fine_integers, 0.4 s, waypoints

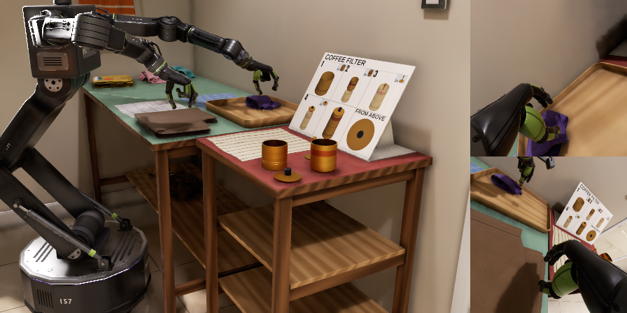R 453 -146 885, 8 2 -100, 98 18 8, 39, tips 15 20 125, 24 74 126, 6 74 125, -10 41 66, -21 39 59. L 761 189 873, 22 8 -97, -91 -33 -24, 47, tips 15 -16 124, 24 -78 125, 6 -78 125, -10 -40 66, -21 -39 60. Base. Camera 680 -1801 1243, -3 95 -31, 100 2 -1
45282,-14603,88460,19748,23821,1037,3914,1462,1962,12454,2404,7387,12570,621,7364,12520,-980,4064,6582,-2148,3924,5938,76114,18880,87293,-24009,16929,-2023,4693,1500,-1585,12438,2381,-7767,12535,630,-7788,12525,-1006,-4039,6585,-2132,-3936,5959,0,0,0

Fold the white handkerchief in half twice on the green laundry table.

45266,-14554,88486,19734,23828,1016,3957,1462,1972,12455,2406,7381,12572,619,7409,12517,-981,4067,6591,-2129,3924,5944,73176,19475,91652,-24414,17191,-1541,4745,1512,-1561,12439,2379,-7811,12537,625,-7821,12520,-1005,-4051,6543,-2104,-3937,5958,-3,-4,-2
